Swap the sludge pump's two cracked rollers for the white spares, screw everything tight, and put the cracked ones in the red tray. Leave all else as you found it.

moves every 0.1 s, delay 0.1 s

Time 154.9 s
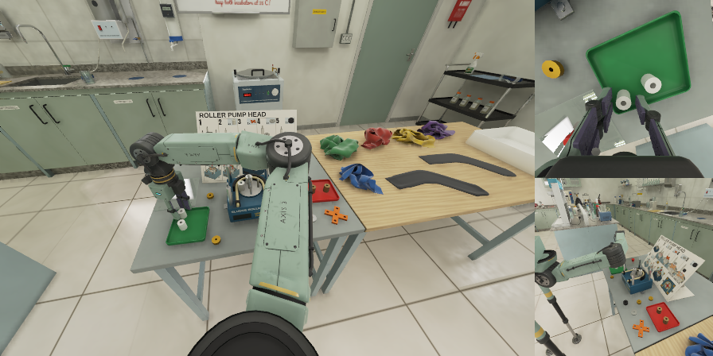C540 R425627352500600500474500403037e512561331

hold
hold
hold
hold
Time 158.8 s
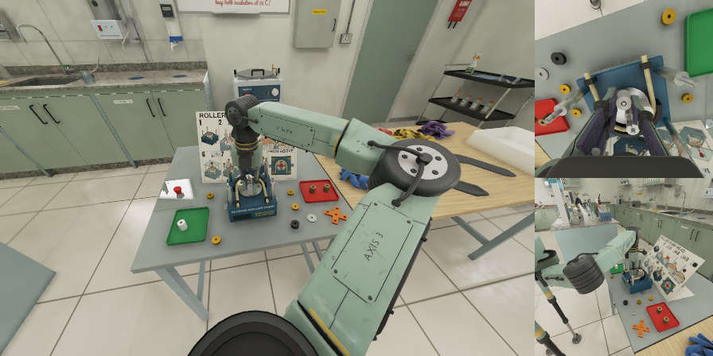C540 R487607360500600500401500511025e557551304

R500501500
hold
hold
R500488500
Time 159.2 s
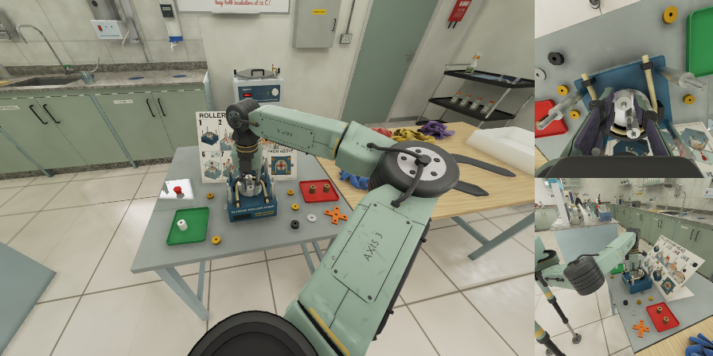C540 R487608360500600500401500511032e557552304

R499476500500500500507
R493465498
R484461494e489492506
R470463489e482496514
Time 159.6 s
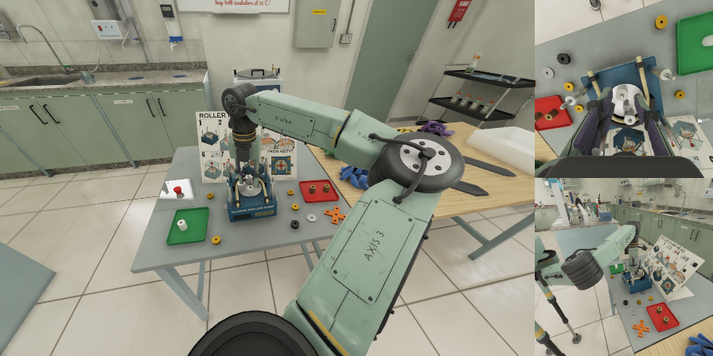C540 R484594359500600500401500511039e554547304

R457472484e474492517
R447484481
R443494479e466497522
R443504479e465507527
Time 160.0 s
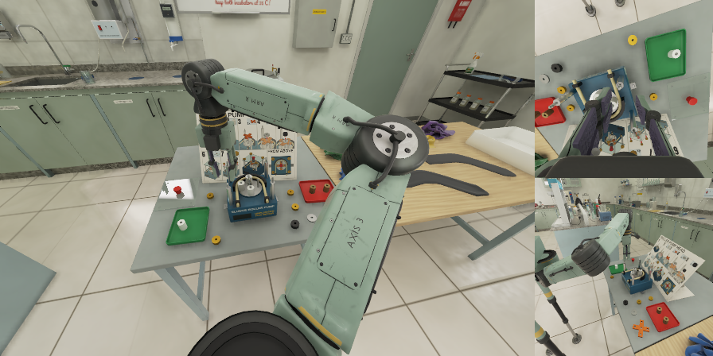C540 R462586352501600500401501511039e541544312

R445513480e466507523
R447522480e466504519
R451530481e467506517
R458540484e471517519
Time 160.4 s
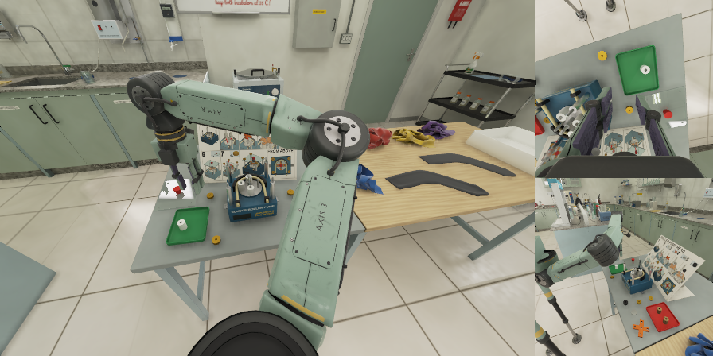C540 R440595344501600500401501511039e526546322

R466547488e476533522
R478549492e485535518
R487547496e493526511
R495536498
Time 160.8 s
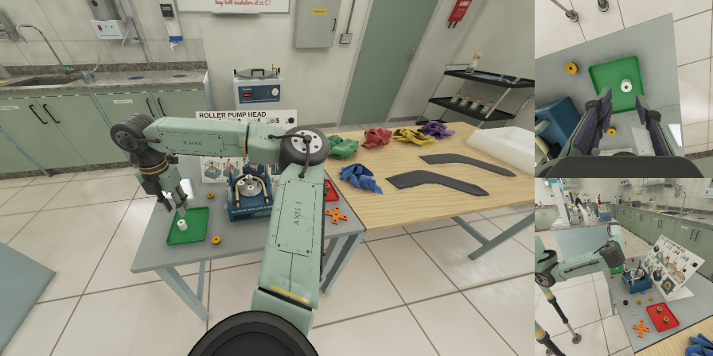C540 R429615340501600500401501511039e518558329

R499523499
R500511500
hold
hold
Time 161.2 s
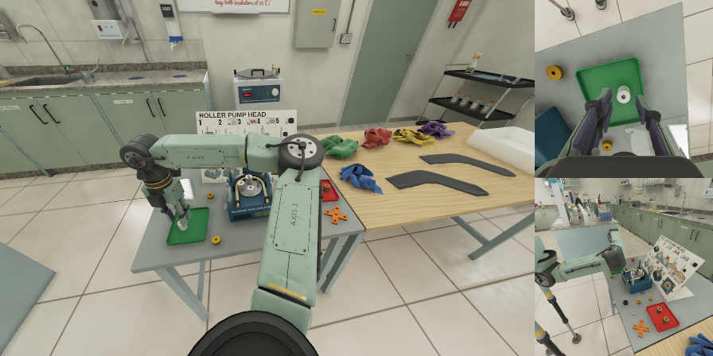C540 R429621340500600500401500511039e518561330

hold
R501506500
R500512500
R500514501
R500511500
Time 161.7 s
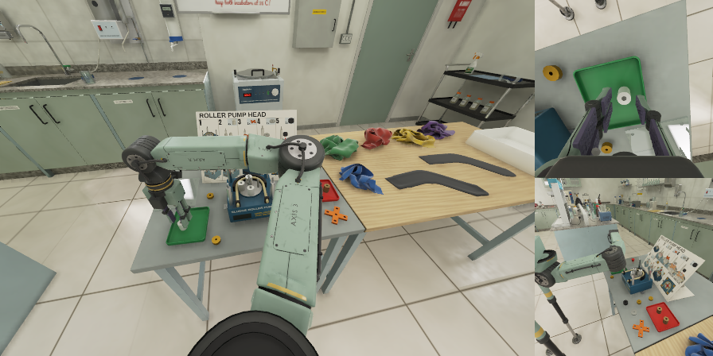C540 R429624340500600500401500511039e518563330

R500506500
hold
R500500500
R500500500500500500477
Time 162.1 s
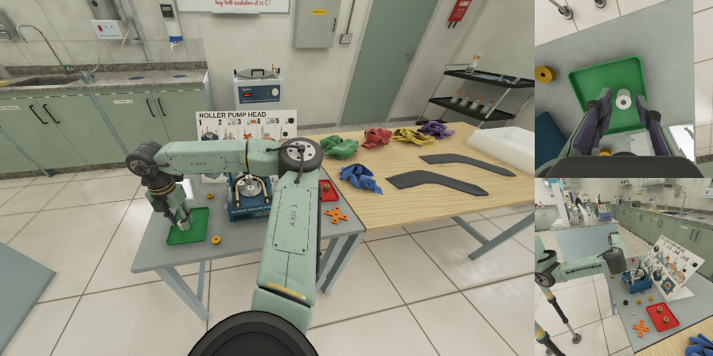C540 R429627340500600500401500511039e518564330

hold
R500501500
hold
hold
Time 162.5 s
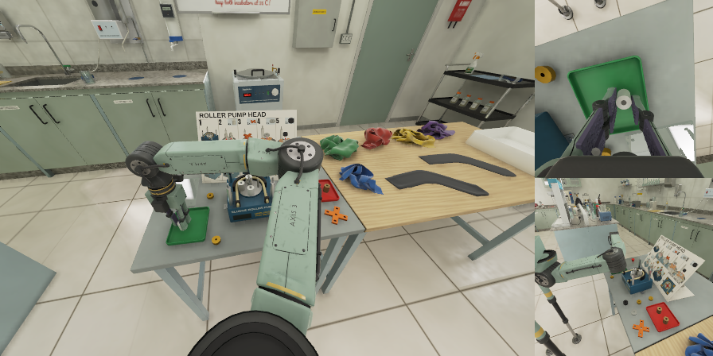C540 R429627340500600500401500511022e518564330

hold
R500500500500500500491
hold
hold
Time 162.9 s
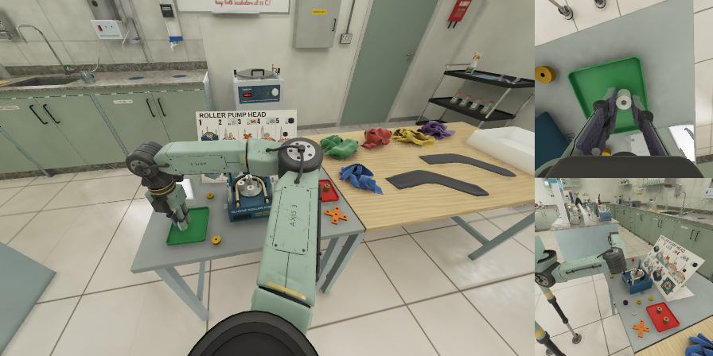C540 R429627340500600500401500511022e518564330

hold
R500489500
R501476501500503500500
R506461503500511500500
R512451505500519500500
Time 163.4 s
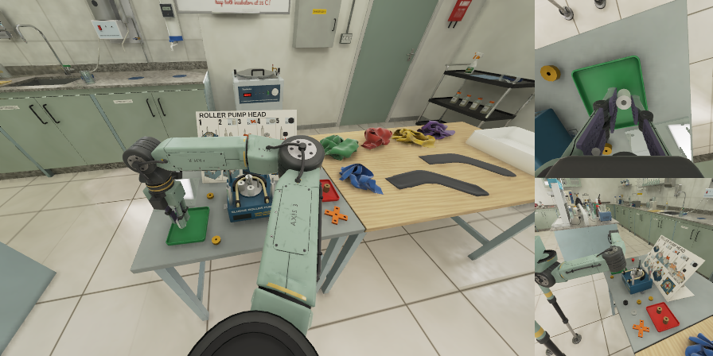C540 R429620340500600500401500515022e519559329

R522448510500527500500
R531451515500533500500
R540458519500537500500e527484483
R547465522500538499500e530497486
